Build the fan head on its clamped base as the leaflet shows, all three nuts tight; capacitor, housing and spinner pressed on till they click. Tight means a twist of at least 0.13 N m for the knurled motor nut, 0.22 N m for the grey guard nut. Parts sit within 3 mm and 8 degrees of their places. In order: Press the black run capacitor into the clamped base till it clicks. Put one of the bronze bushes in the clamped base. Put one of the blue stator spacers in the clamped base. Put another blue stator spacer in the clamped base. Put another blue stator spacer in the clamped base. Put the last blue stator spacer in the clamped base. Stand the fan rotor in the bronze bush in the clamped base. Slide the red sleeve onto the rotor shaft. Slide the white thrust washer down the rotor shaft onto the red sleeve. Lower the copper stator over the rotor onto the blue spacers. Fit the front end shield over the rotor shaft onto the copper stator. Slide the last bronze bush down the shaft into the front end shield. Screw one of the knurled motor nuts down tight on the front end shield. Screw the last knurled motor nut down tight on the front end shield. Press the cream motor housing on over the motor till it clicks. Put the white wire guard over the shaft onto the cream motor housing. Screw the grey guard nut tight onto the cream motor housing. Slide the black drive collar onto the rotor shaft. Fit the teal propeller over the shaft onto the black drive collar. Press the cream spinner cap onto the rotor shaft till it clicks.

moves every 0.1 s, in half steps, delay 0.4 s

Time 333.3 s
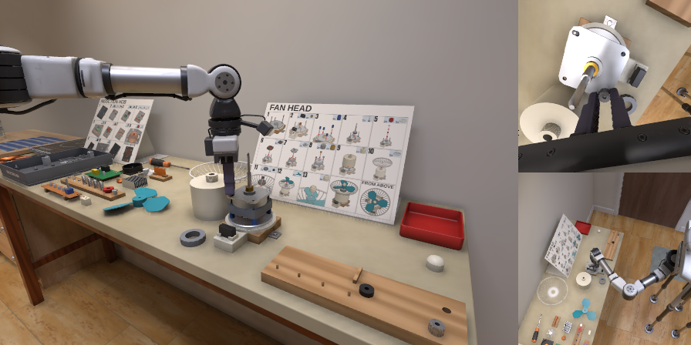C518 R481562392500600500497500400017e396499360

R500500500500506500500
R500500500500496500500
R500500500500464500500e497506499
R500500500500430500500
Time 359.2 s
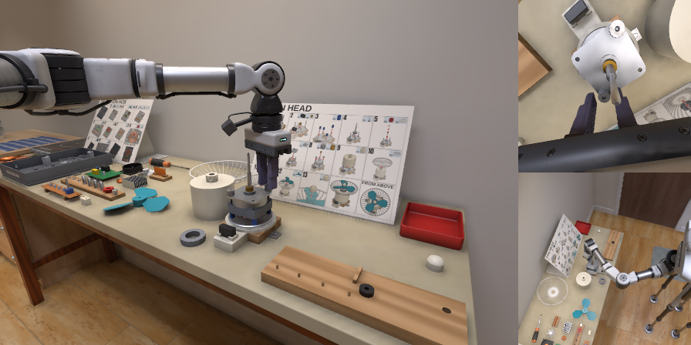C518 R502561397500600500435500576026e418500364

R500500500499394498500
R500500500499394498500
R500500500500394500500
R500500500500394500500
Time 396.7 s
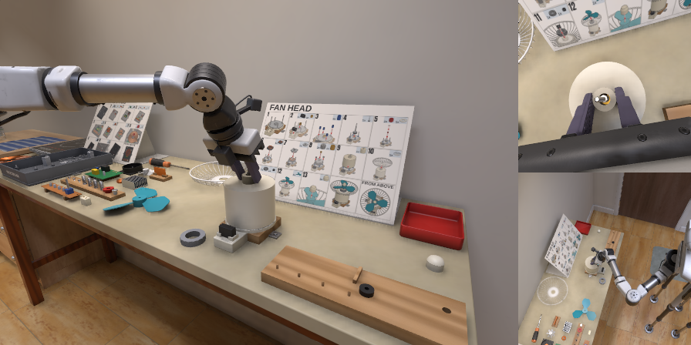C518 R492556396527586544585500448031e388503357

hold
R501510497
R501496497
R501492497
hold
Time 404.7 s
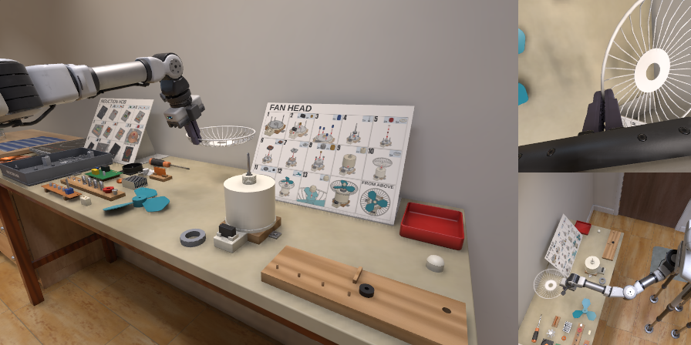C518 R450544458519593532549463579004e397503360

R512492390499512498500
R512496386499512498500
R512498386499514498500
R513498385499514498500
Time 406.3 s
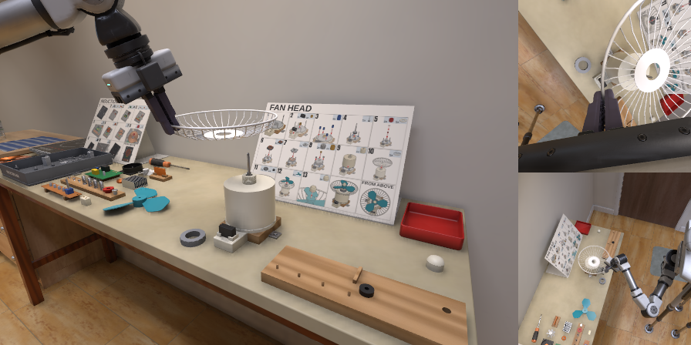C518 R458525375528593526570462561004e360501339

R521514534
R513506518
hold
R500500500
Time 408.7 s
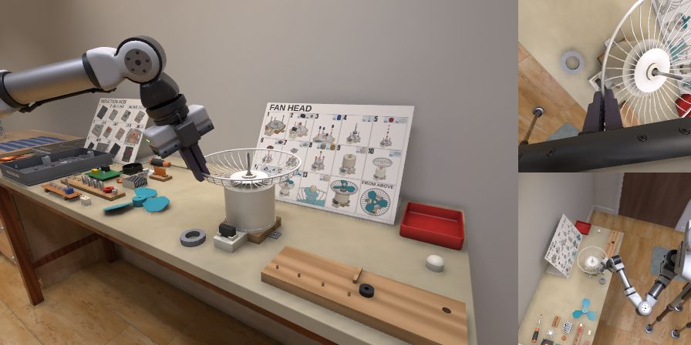C518 R470549378528593522573464558004e367512345

R500506500
R500512500
R500514500
R500512500
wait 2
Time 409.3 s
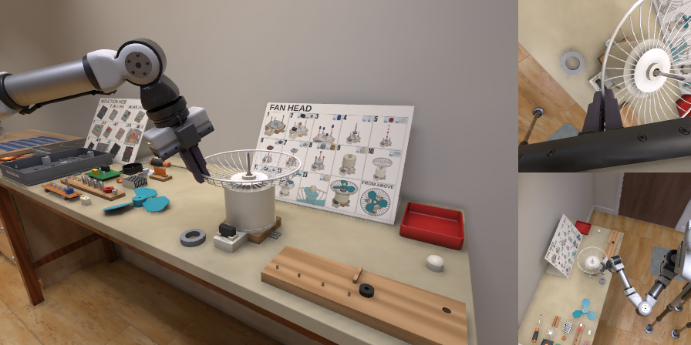C518 R470550378528593522573464558004e367512344

hold
R500502500500500500516
hold
hold
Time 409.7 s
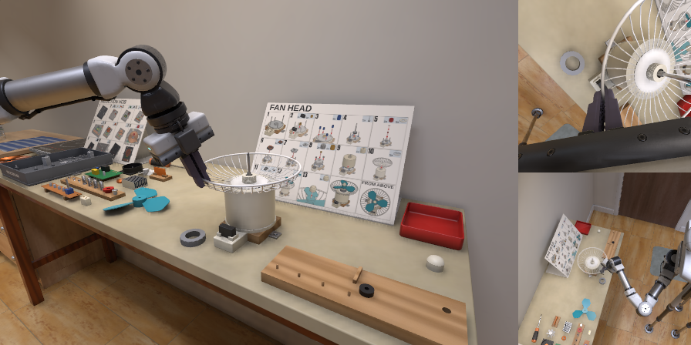C518 R470552378529593522573464558004e367514344

hold
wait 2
R499494498
R496486497
R493478495
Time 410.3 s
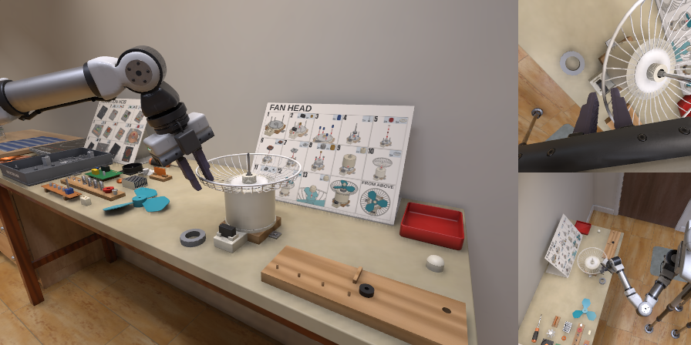C518 R470552378529593522573464558020e367514344

R492472493
R493472495499502503500
R493474499502506503500
R493482499503514505505
R491490500506524510500
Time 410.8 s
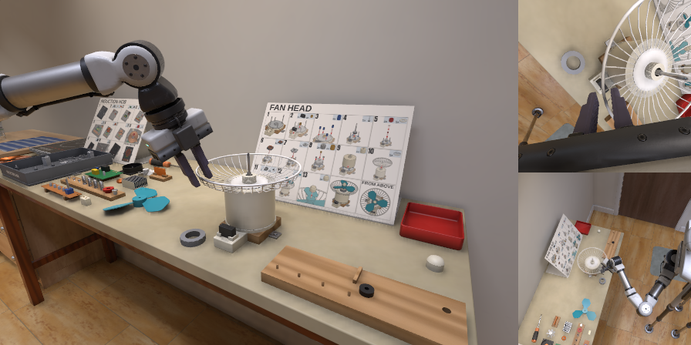C518 R469549378529593522573464558020e366512344

R489494501508532514510
R489496501509534516500
R488498502510532513505
R488498502511532512500
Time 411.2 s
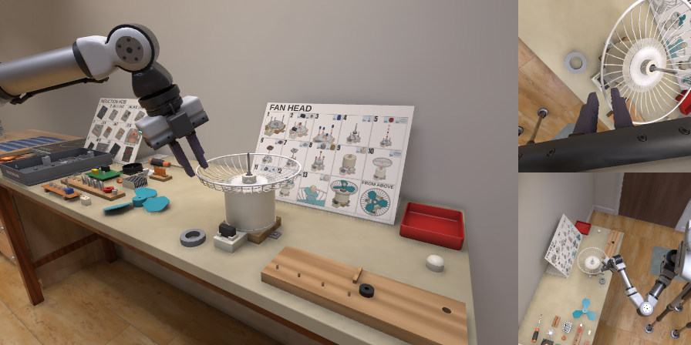C518 R467544377527594522577465554020e366509344

R489496504511534512504
R490496503513534511500
R490498503515532510504
R489498504515532510500
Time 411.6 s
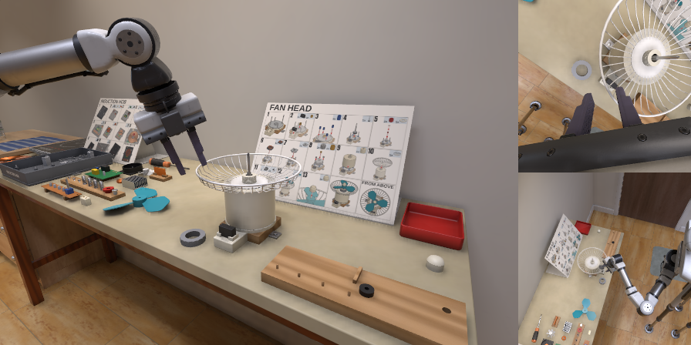C518 R465543377523595522590471532033e365505344

R488496502514532508505e486500487
R489496501514532508500e484504488
R490496503516534507504
R493496504516534505500
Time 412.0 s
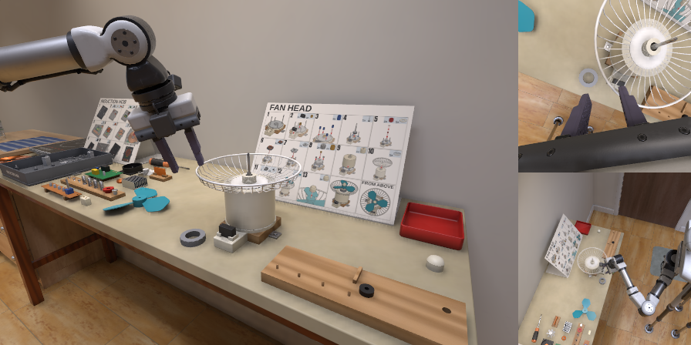C518 R463542378521594526597477506041e364503342

R493496504515532503504
R493498504515532503500
R493498504517532502504
R494498501519534501500
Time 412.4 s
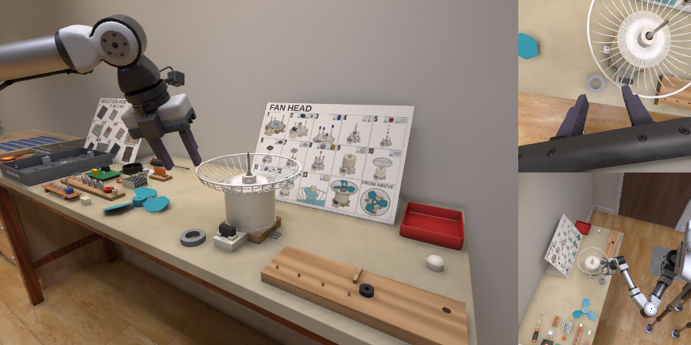C518 R460542378522593530597484480050e361503340

R494500501518534499504
R497500502515532498500
R497500502515532498504
R498502501517532497500
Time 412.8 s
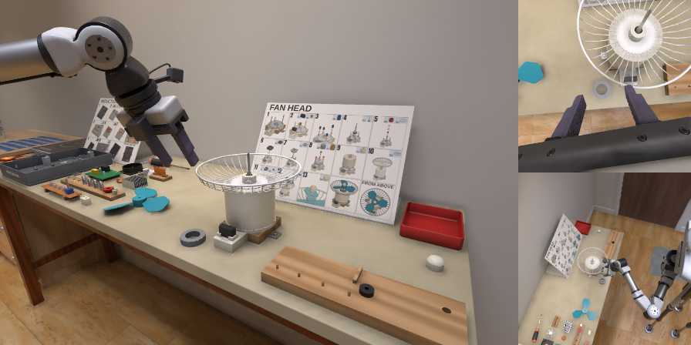C518 R459541379528589535589489455058e356504335

R497508502516530496500
R490520503511524496500
R489538504505514497500
R495558503
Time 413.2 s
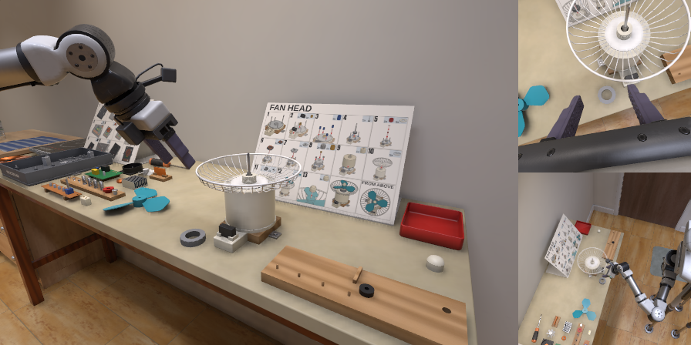C518 R458541380538584538575496434066e352509329

R501570502500500500503
R503572501
R503572501500500500500
R503570501
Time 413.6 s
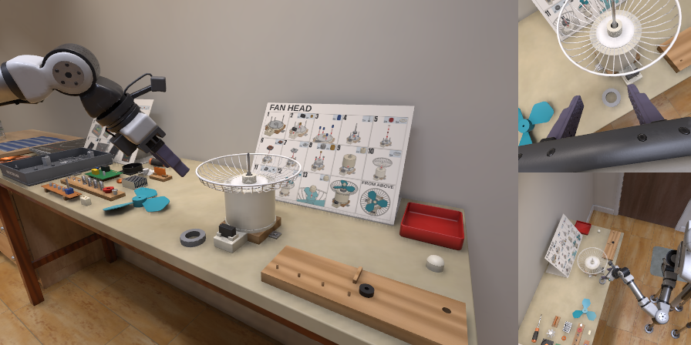C518 R456545380547580537562500422066e348515323

R501572502500500500503
R501570502
R503562501
R503548501
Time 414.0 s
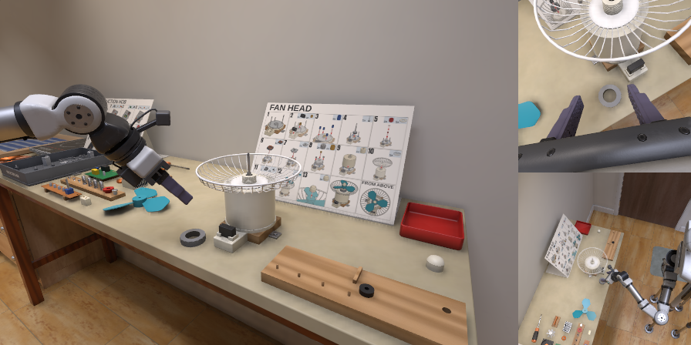C518 R457560381547580537562500422066e348524320

R500530500
hold
hold
R500500500
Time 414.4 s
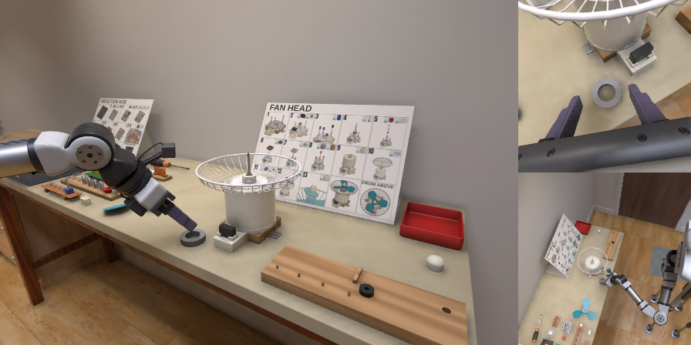C518 R457575381547580537562500421069e349532318

hold
R503504501
R506512506
R509518509
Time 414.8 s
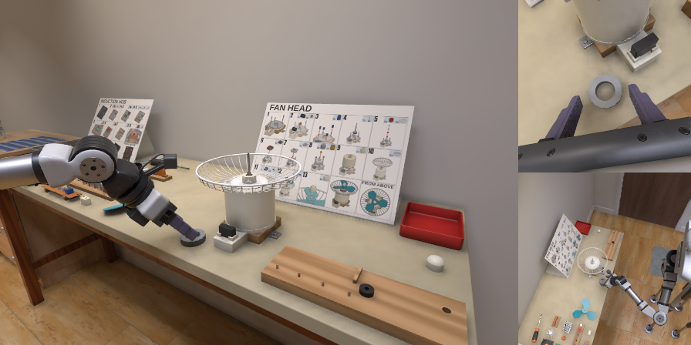C518 R457579381547580537562500422069e350534317

R511520508
R513520507
R511518508
R507512505
R504504503
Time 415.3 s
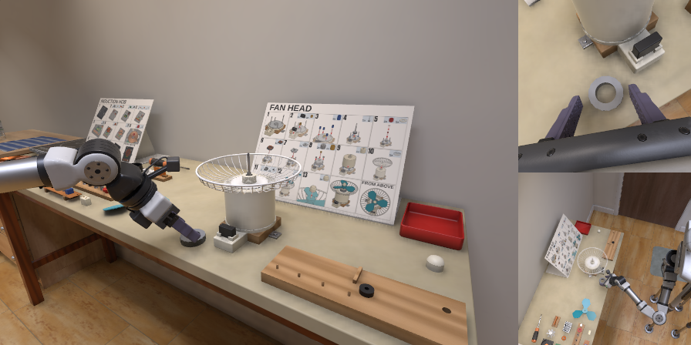C518 R458581382547580537562500422069e351535318

hold
R500500500
R500500500500500500460
R500500500500500500460
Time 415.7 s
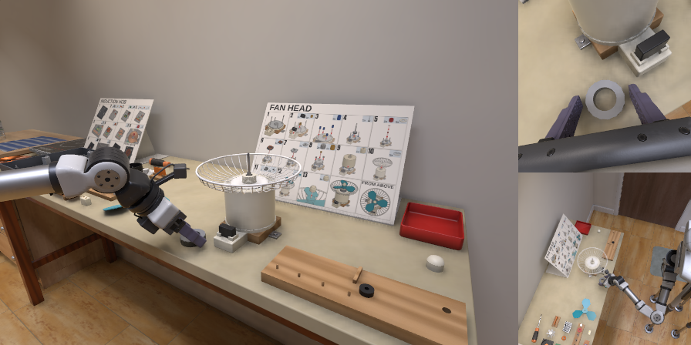C518 R460585383547580537562500422069e353537320

R500500500500500500460
R500500500500500500460
R500500500500500500460
R500500500500500500490
R500500500500500500490
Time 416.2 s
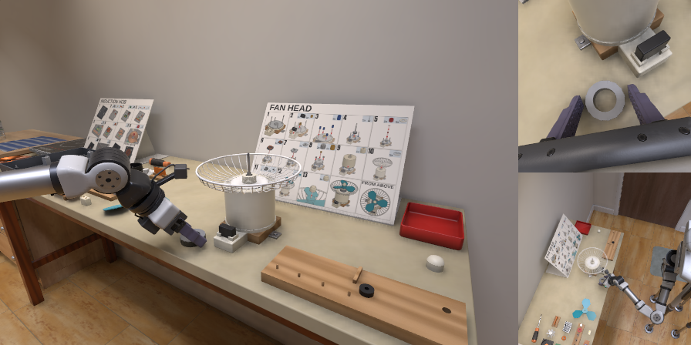C518 R461585384547580537562500422059e353538320

R500500500500500500490
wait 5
R499484498
R496466497
R489442492
R481422486
R477406483
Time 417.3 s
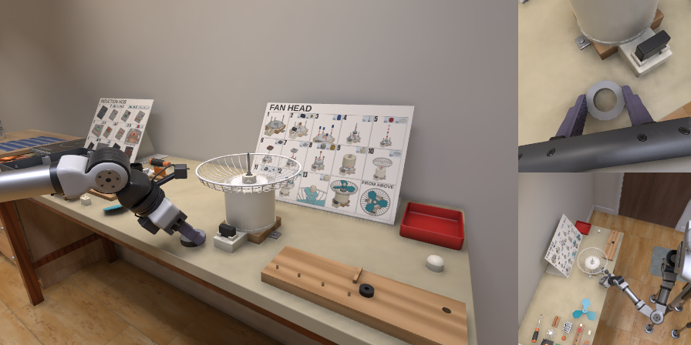C518 R461585384547580537562500422051e353538320

R476400481
R480398481
R487402485
R500420491500494500500
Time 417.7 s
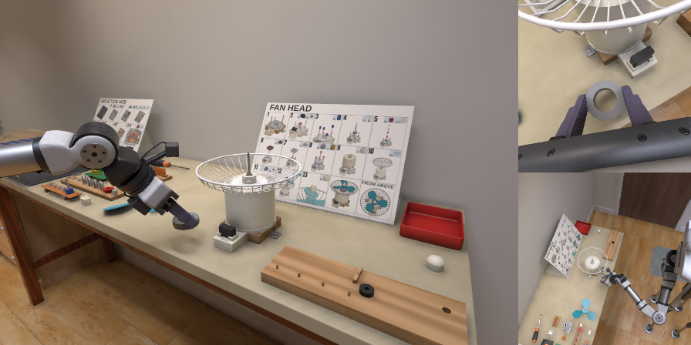C518 R458571381547580537562500422051e350531320

R512442498500486500500
R520462503498476501500
R520476507497468502500
R521482509498464501500
